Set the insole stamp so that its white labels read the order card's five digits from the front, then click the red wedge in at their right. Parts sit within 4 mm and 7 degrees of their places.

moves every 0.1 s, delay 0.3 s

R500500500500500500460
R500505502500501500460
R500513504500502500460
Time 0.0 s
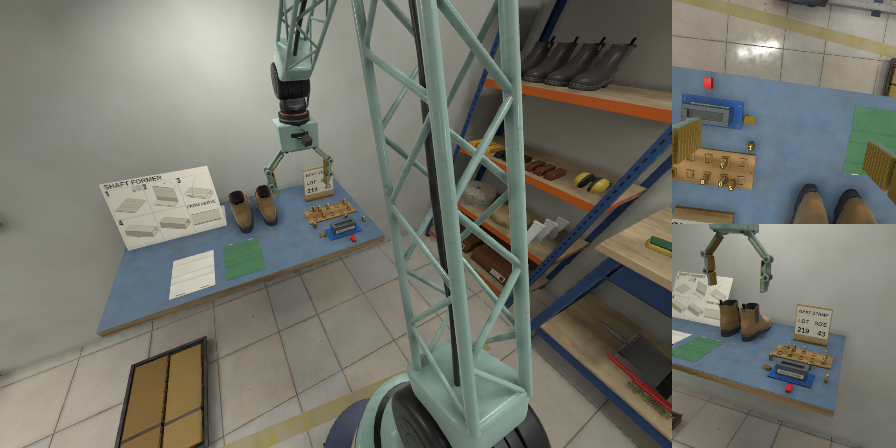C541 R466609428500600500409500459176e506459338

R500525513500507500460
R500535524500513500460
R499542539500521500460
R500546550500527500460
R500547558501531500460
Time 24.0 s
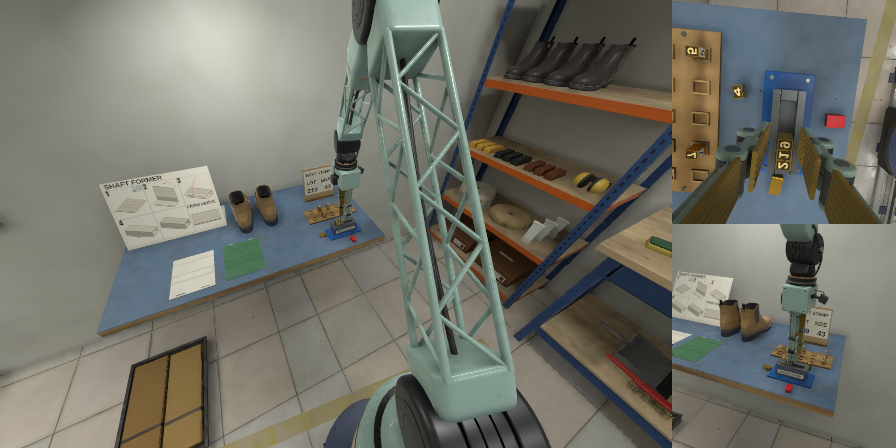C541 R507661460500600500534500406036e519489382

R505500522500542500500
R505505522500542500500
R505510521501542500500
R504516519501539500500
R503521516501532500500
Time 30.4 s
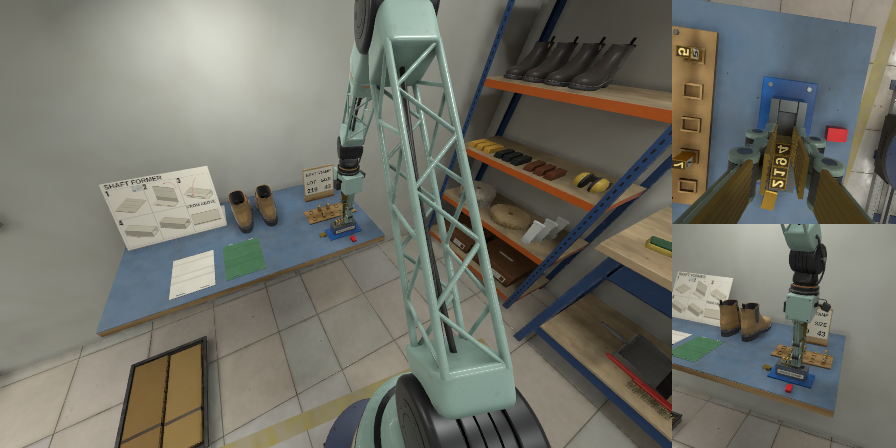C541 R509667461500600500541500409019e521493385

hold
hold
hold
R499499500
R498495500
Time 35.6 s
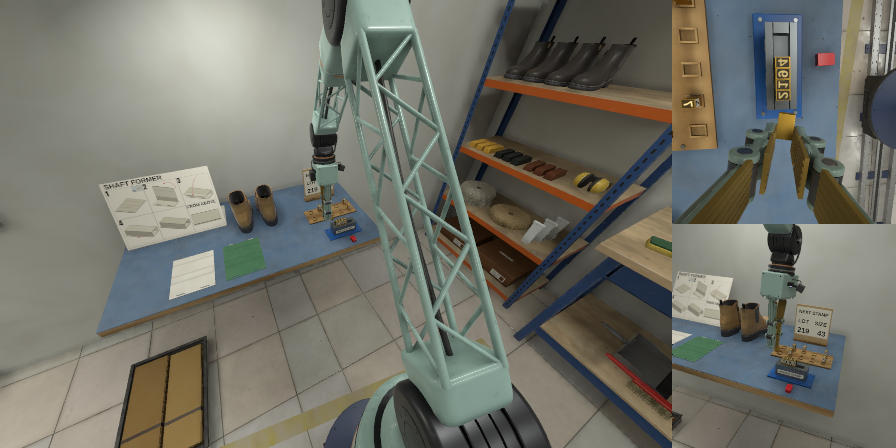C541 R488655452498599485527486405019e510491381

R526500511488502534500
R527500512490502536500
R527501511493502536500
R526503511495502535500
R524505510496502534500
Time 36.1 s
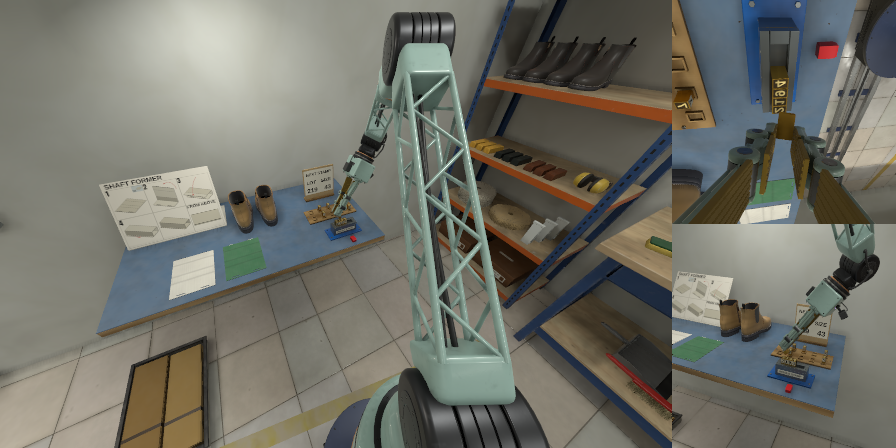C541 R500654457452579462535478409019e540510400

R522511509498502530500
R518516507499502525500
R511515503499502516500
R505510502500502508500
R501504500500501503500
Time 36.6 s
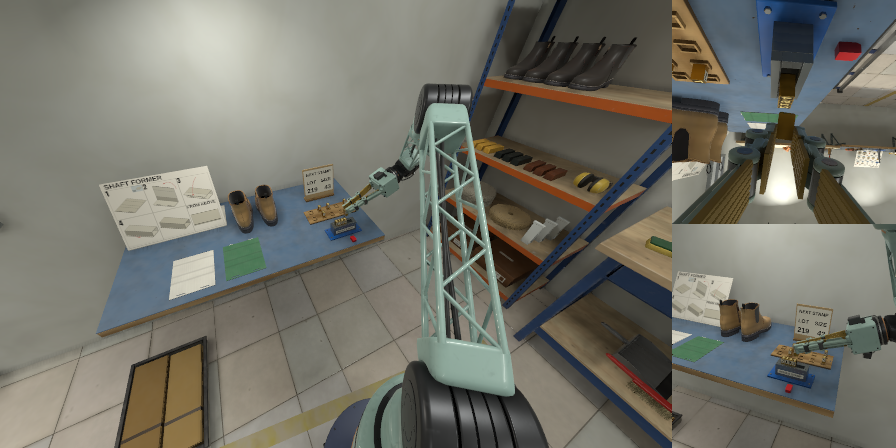C541 R513655463417537458543494410019e567542414

hold
hold
R500501500
R500503500
R501506500
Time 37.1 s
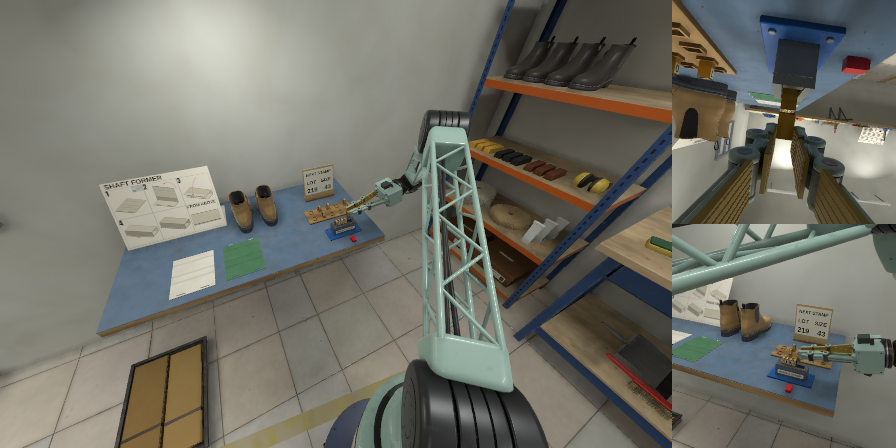C541 R516660464411523460541500409019e573556418

R501510499
R500513499
R499512499
R499511500
R499509500
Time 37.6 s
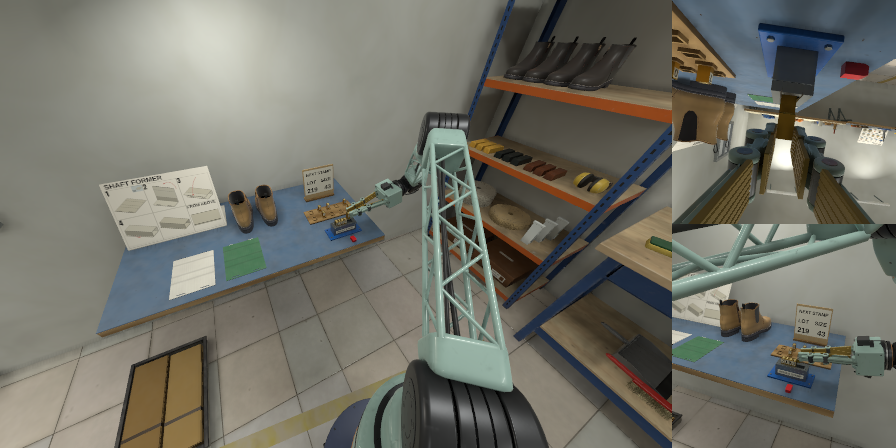C541 R516662464412523459542500409019e573557418

R499508500
R499506499
R499505499
R499503500
hold
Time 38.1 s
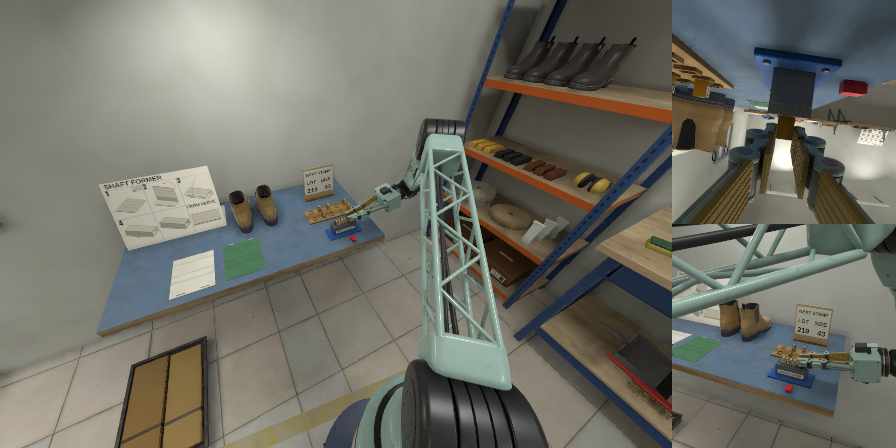C541 R516668464412523459542500409019e573562419

hold
R500502500500500499517
hold
hold
hold
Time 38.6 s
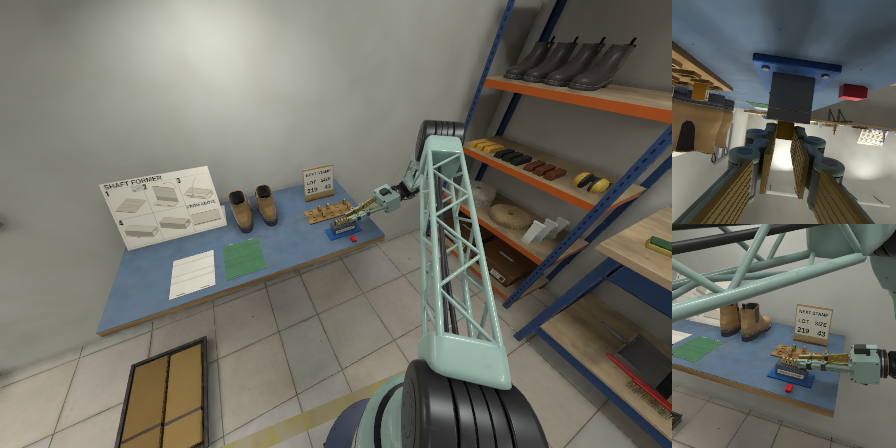C541 R516669463412523459542500409019e573563420

hold
hold
R500497500
R500493500
R500485500
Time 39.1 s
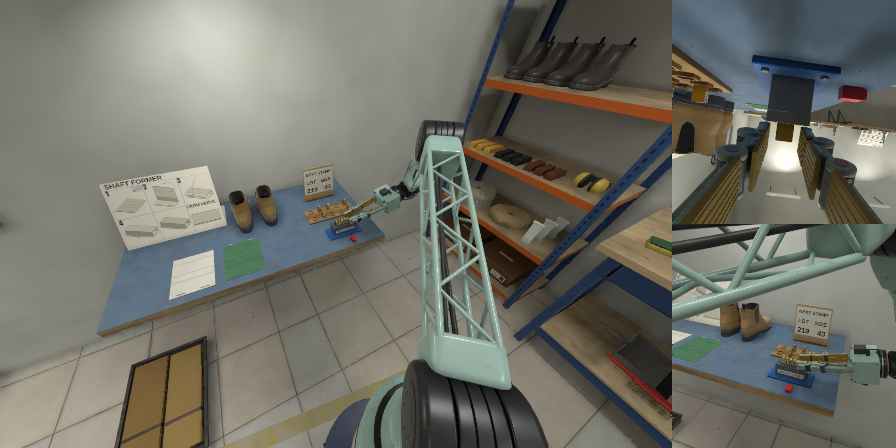C541 R516669463412523459542500409036e573563420

R500476500499500498500
R500474498497501493500
R500481496494502486500
R500490494491504479500
R499497493488506471500
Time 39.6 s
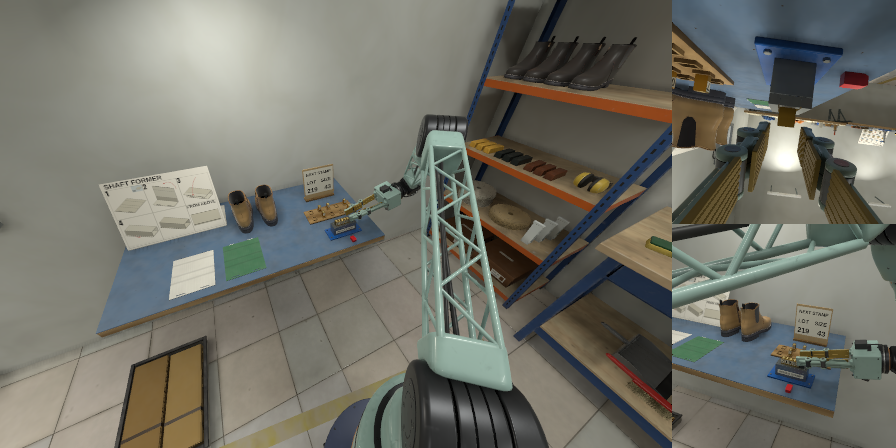C541 R515663463412524459541499409036e572557418

R499500491487508465500
R499500491487509462500
R500500491489511462500
R500500492491513463500
R500500491493514464500
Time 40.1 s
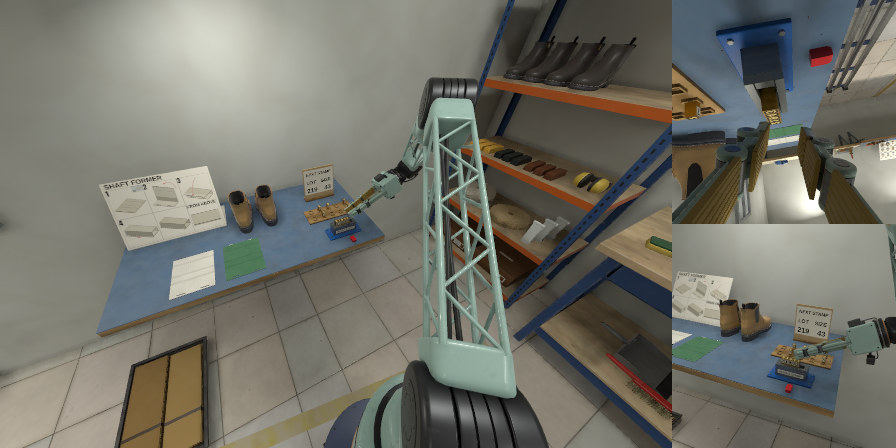C541 R515658460423550461525468409036e565533410

R500500492494515465500
R499501492496516467500
R500504492498517469500
R500508491499518471500
R499514491500518472500
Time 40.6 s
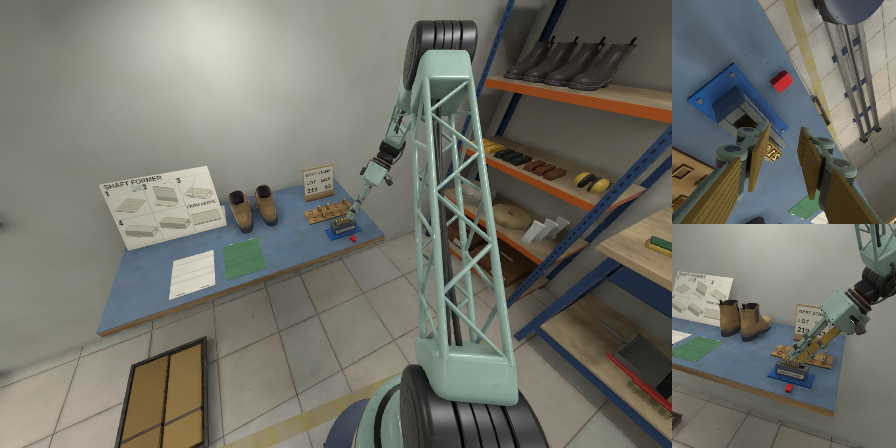C541 R515659455456582465474451417036e547509399

R499518491502518474500
R499523491503518476500
R499524492503517478500
R499522494503514482500
R499517494503511486500
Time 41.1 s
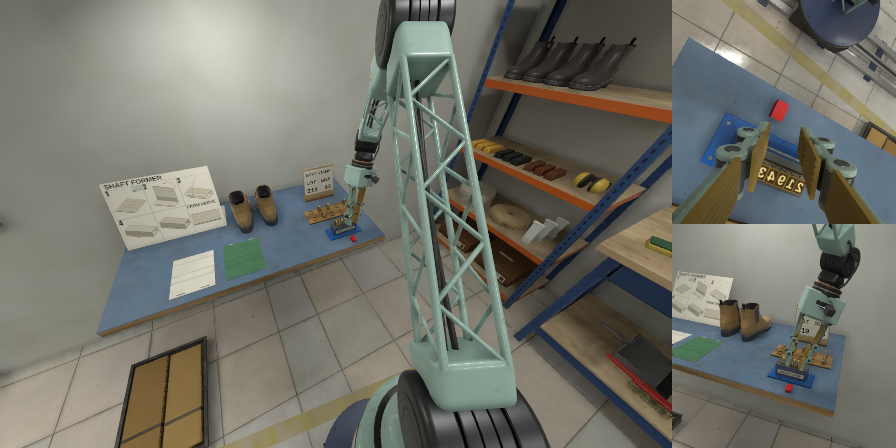C541 R515665450492596473425477438036e527499391

R500510496502507491500
R499505498
R501502500
R500501500500500499500
hold
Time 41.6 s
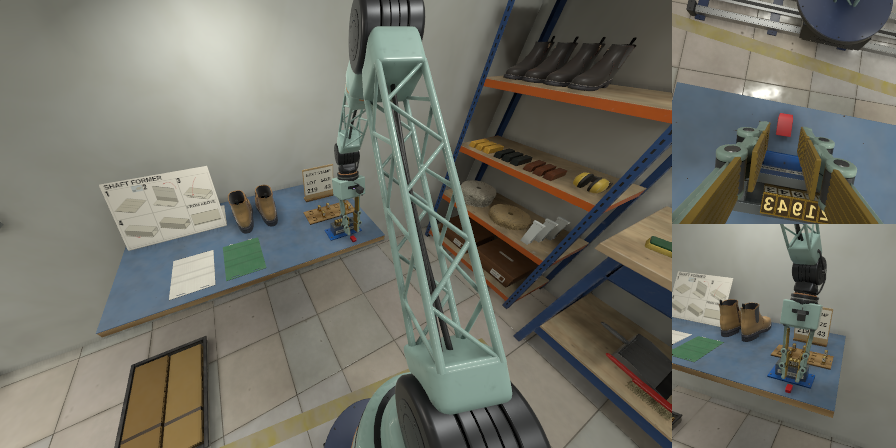C541 R515674447510597477411498454036e518501392

hold
R501502500
R500506500500501501500
R500512499
R500516499500501500500
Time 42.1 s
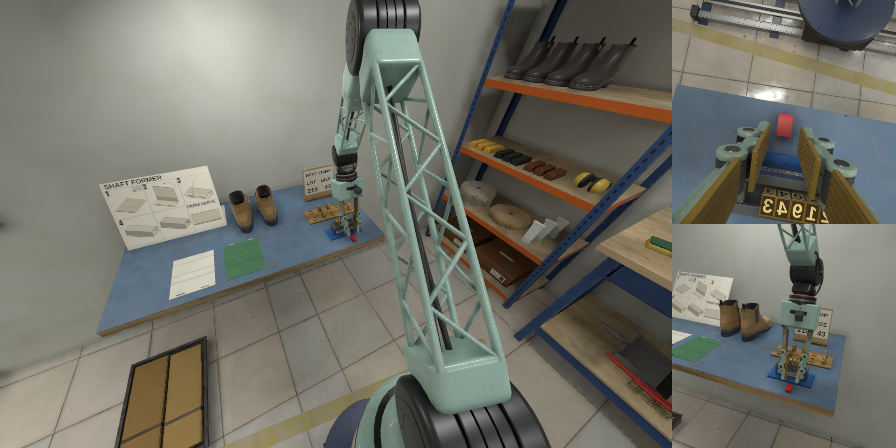C541 R515674447512596477411500455036e517502392

R500514500
R500509500
R500504500
hold
hold
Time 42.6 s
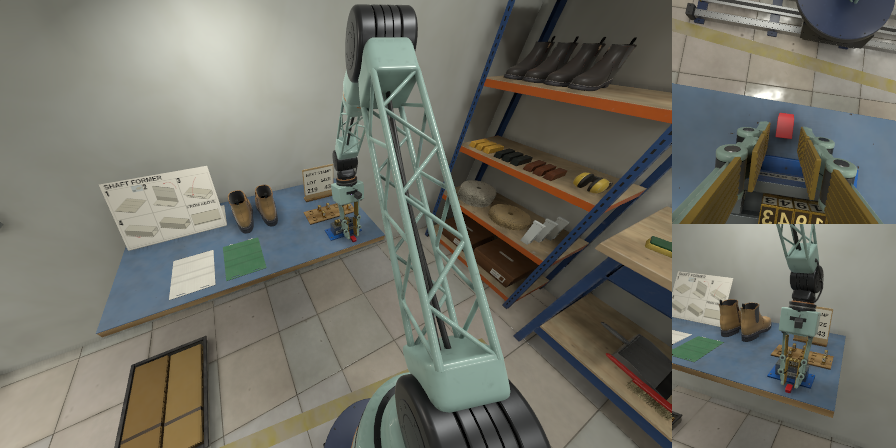C541 R515680447511596476410500456036e517506395

R500499500
hold
hold
R500500500500500500464
hold
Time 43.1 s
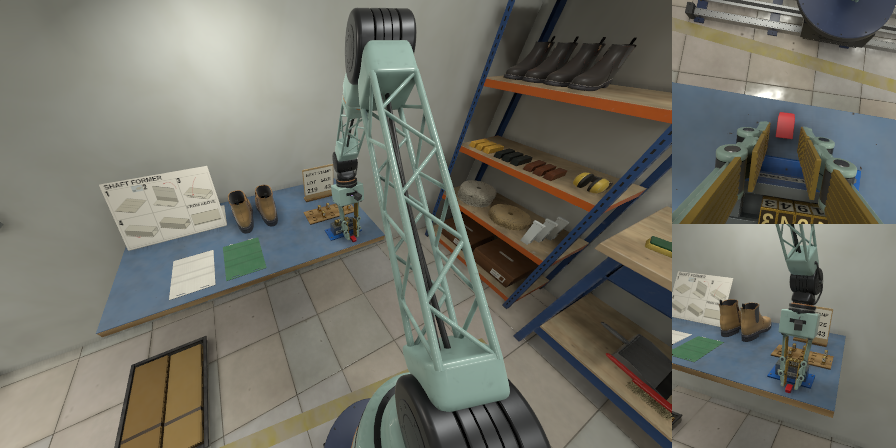C541 R515681447511596476410500456036e517506395

hold
hold
hold
hold
R500498500
R500495500
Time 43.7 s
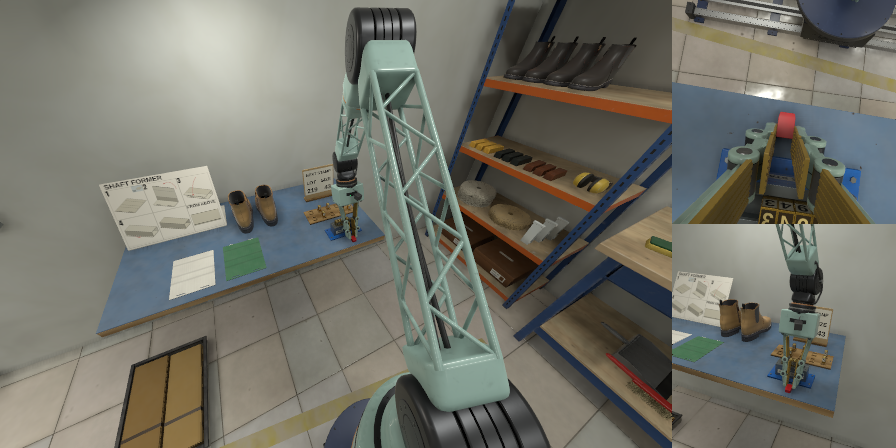C541 R515681447511596476410500456019e517506395

R500485500
R500472501500499501500
R501461502499496504500
R501456503498493508500
R502461506496489513500
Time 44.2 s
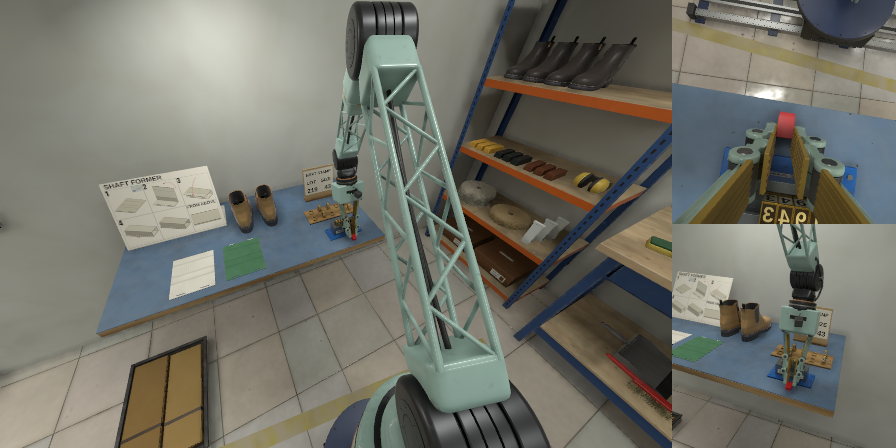C541 R515677447511597477410500456019e517504394

R503472509495484517500
R503486511496481521500
R503495511497481524500
R503499511498481526500
R503501511499481527500
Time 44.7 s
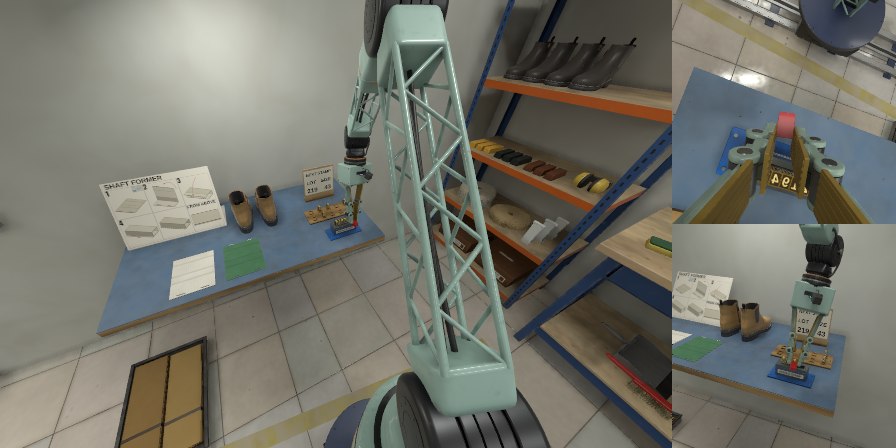C541 R516658450497597474423481439019e525494387

R503501511501481529500
R503501510503482531500
R503501511504483533500
R503501511506484534500
R504501511508485536500
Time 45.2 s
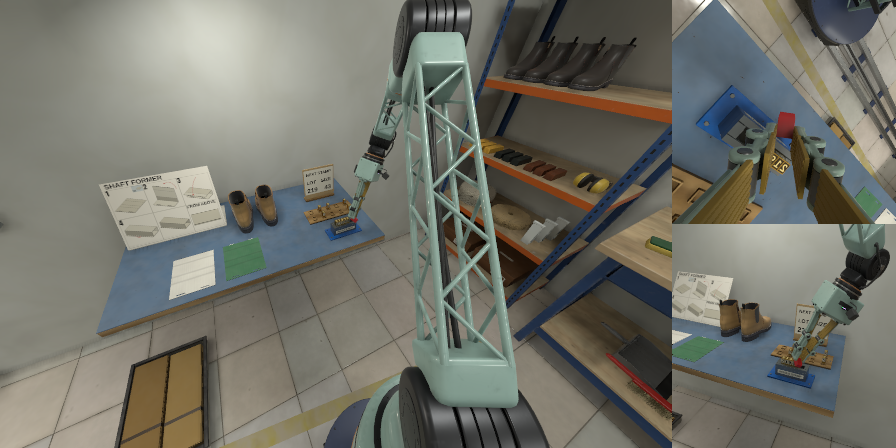C541 R517657456465587466465454418019e541503395

R503501510510486538500
R503501511511488539500
R503501511513490538500
R503502510513492536500
R503503508511494530500
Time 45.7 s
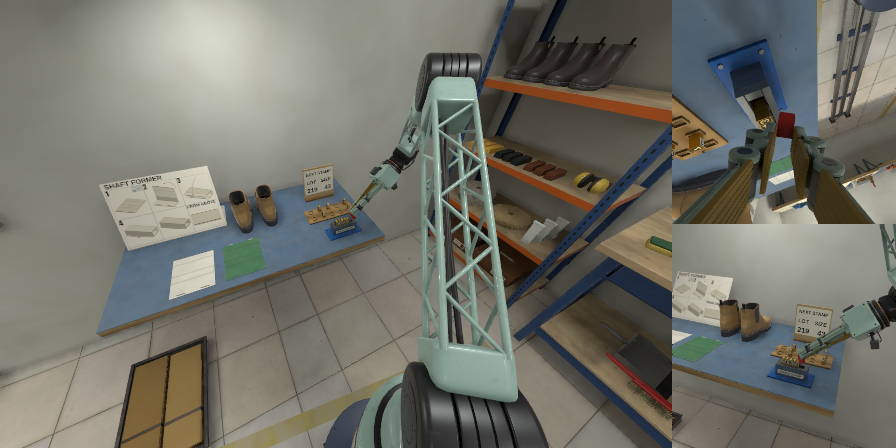C541 R518657461431561461519463409019e560523406

R502506506509497523500
R501508503505499514500
R501509501502500507500
hold
hold
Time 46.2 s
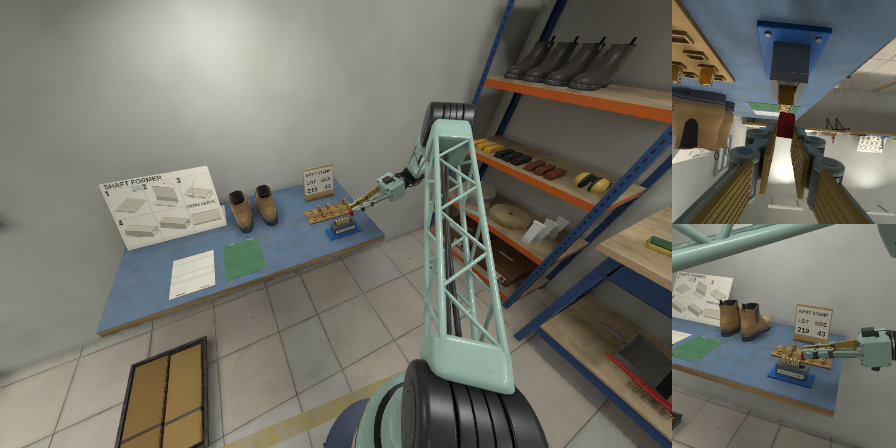C541 R520658465413529459542498409019e573550416

hold
R499503500
R499507500
R499511500
R500513500
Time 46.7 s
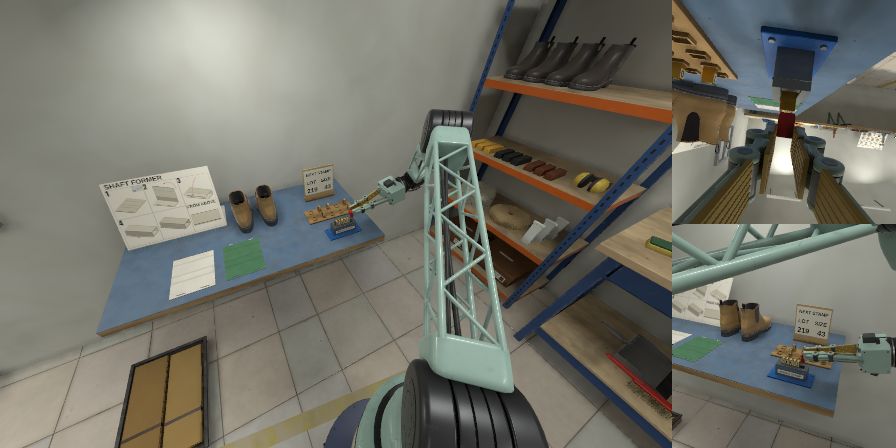C541 R520660465412526460542500409019e575555417

R499512500
R499510500
R499509499
R499508500
R499507500
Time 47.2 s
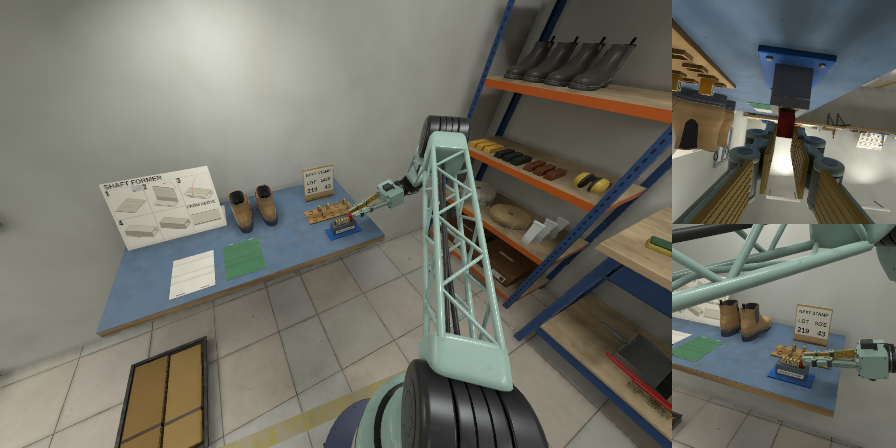C541 R519665465412526459542499409019e575559418

R500506500501500500500
R500507500
R500509500
R500511500
R500512500
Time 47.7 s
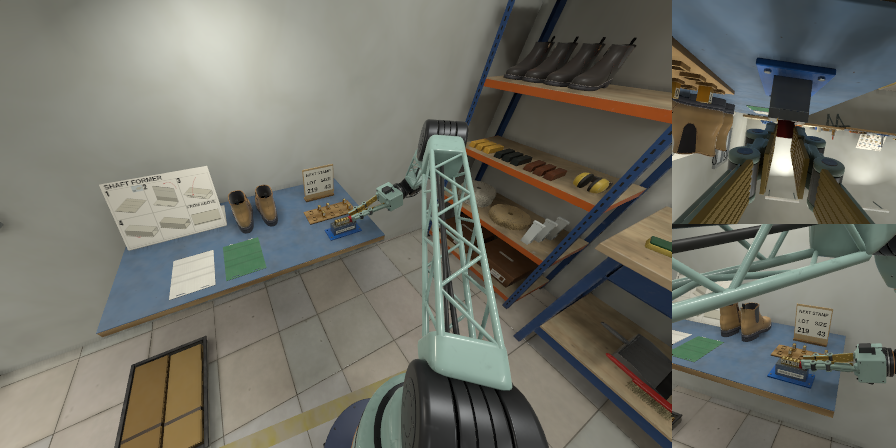C541 R519668465412525460542500409019e574562419

hold
R499511501
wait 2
R499508501
R499505501
R499501501
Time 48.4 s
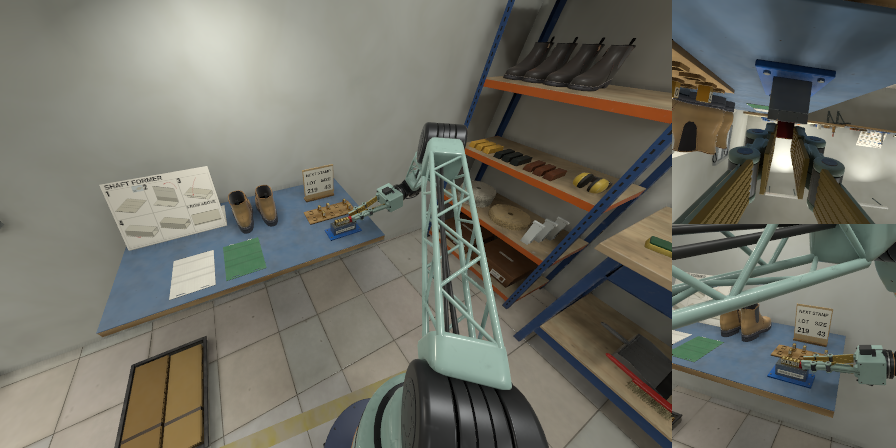C541 R519669466412524459542500409018e575564420

R500498501
R500498501
hold
hold
R500498501500500500529
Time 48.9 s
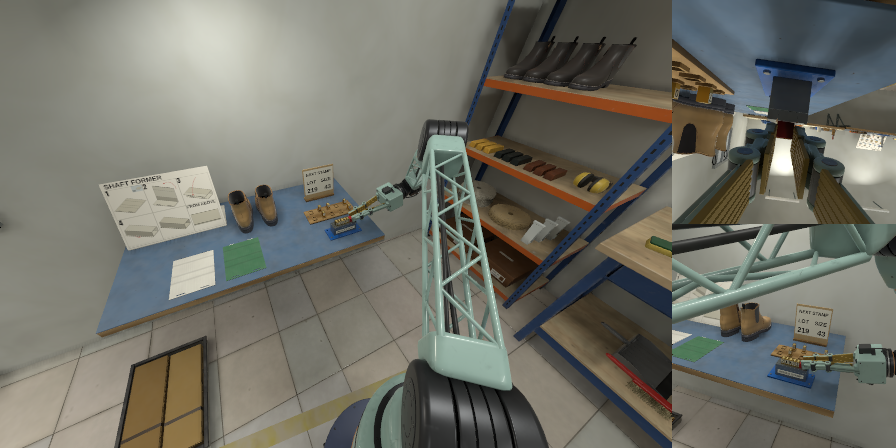C541 R519669465412525460542500409018e575562419

hold
hold
hold
hold
hold
hold
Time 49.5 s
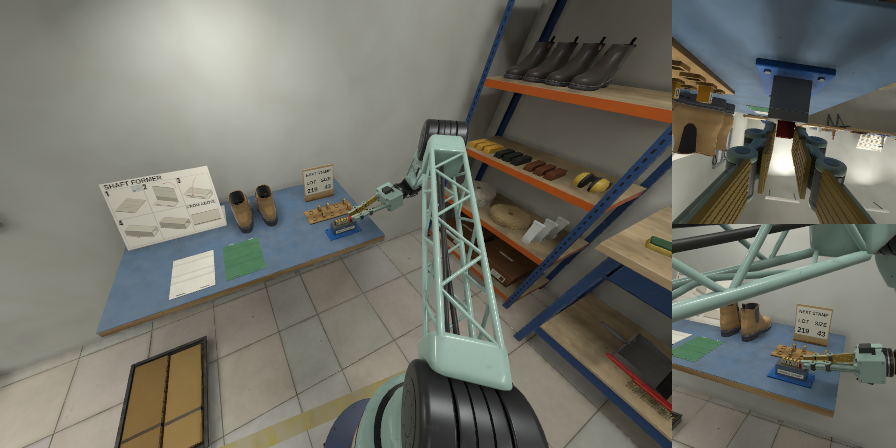C541 R519668465412526460542500409028e575562419

hold
R501498500
R503495501
R509488504501500499500
R517477508501500497500
R522469510502500494500
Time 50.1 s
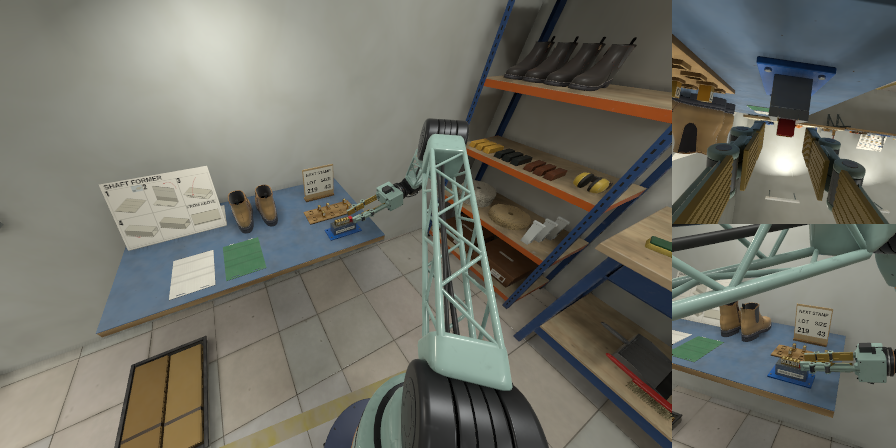C541 R519668465412526460542500409048e575562419

R523467511504500491500
R519472509505500491500
R512482506503500493500
R505493503501500496500
hold
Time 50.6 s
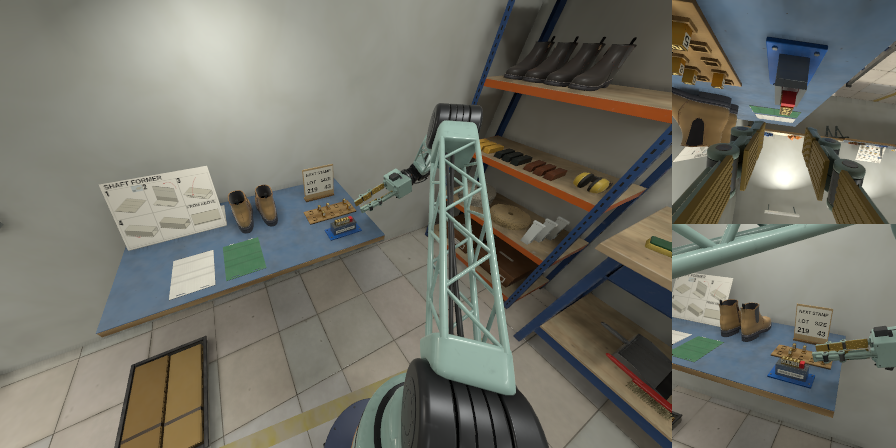C541 R529654470415536461541500409048e578551415

R501500500
hold
hold
hold
hold
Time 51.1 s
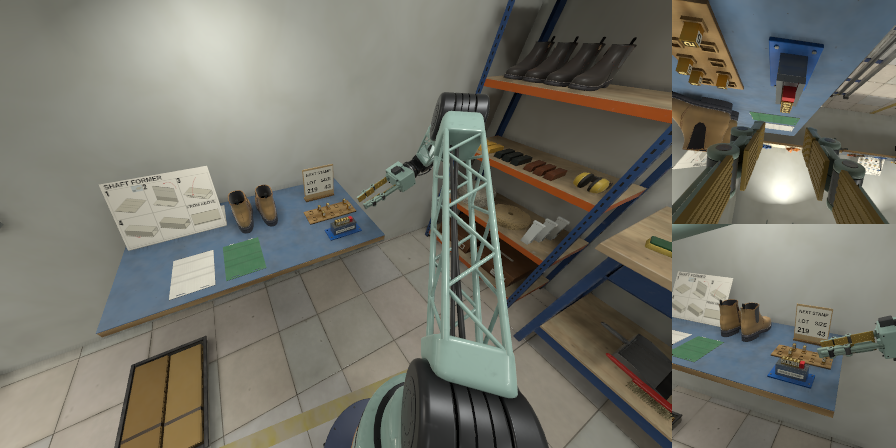C541 R531651471417541462541500409048e578544412

hold
hold
hold
hold
hold
